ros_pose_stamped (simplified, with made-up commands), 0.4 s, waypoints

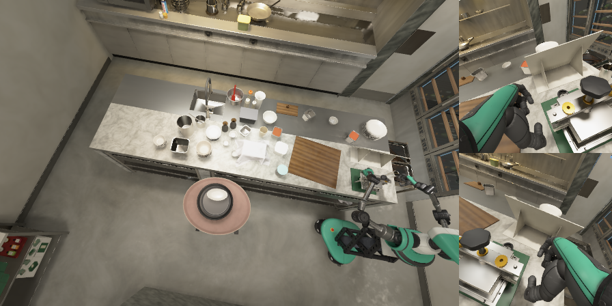R 531 26 261, -1 37 -93, 100 2 0, 27, tips 17 18 107, 16 76 108, 6 44 74, -10 40 66, -22 39 59. L 527 311 260, 0 -37 -93, -100 -2 0, 26, tips 16 -18 106, 16 -76 107, 6 -43 74, -10 -40 66, -21 -39 59. Base. Camera -174 1575 1925, 37 2 -93, 18 -98 5
right_pose: {position: {x: 0.5309, y: 0.0257, z: 0.2607}, orientation: {x: -0.689, y: -0.701, z: -0.130, w: 0.133}}
right_gripper: {position: 0.0270}
right_thumb: {thumb_x: 0.0166, thumb_y: 0.0179, thumb_z: 0.1069}
right_index: {index_x: 0.0163, index_y: 0.0760, index_z: 0.1080}
right_middle: {middle_x: 0.0062, middle_y: 0.0437, middle_z: 0.0739}
right_ring: {ring_x: -0.0098, ring_y: 0.0402, ring_z: 0.0658}
right_little: {little_x: -0.0217, little_y: 0.0389, little_z: 0.0594}
left_pose: {position: {x: 0.5272, y: 0.3106, z: 0.2597}, orientation: {x: 0.703, y: -0.687, z: 0.132, w: 0.132}}
left_gripper: {position: 0.0264}
left_thumb: {thumb_x: 0.0156, thumb_y: -0.0182, thumb_z: 0.1064}
left_index: {index_x: 0.0165, index_y: -0.0756, index_z: 0.1074}
left_middle: {middle_x: 0.0064, middle_y: -0.0434, middle_z: 0.0742}
left_ring: {ring_x: -0.0097, ring_y: -0.0403, ring_z: 0.0657}
left_little: {little_x: -0.0214, little_y: -0.0388, little_z: 0.0591}
base: {forward: 0.0000, left: 0.0000, turn_left: 0.000}

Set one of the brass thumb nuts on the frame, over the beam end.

right_pose: {position: {x: 0.5315, y: 0.0253, z: 0.3172}, orientation: {x: -0.689, y: -0.701, z: -0.130, w: 0.133}}
right_gripper: {position: 0.0275}
right_thumb: {thumb_x: 0.0166, thumb_y: 0.0180, thumb_z: 0.1069}
right_index: {index_x: 0.0170, index_y: 0.0761, index_z: 0.1079}
right_middle: {middle_x: 0.0062, middle_y: 0.0439, middle_z: 0.0734}
right_ring: {ring_x: -0.0099, ring_y: 0.0402, ring_z: 0.0656}
right_little: {little_x: -0.0216, little_y: 0.0389, little_z: 0.0594}
left_pose: {position: {x: 0.5272, y: 0.3105, z: 0.2600}, orientation: {x: 0.703, y: -0.687, z: 0.132, w: 0.131}}
left_gripper: {position: 0.0263}
left_thumb: {thumb_x: 0.0157, thumb_y: -0.0182, thumb_z: 0.1063}
left_index: {index_x: 0.0162, index_y: -0.0762, index_z: 0.1076}
left_middle: {middle_x: 0.0064, middle_y: -0.0434, middle_z: 0.0743}
left_ring: {ring_x: -0.0097, ring_y: -0.0402, ring_z: 0.0652}
left_little: {little_x: -0.0208, little_y: -0.0390, little_z: 0.0584}
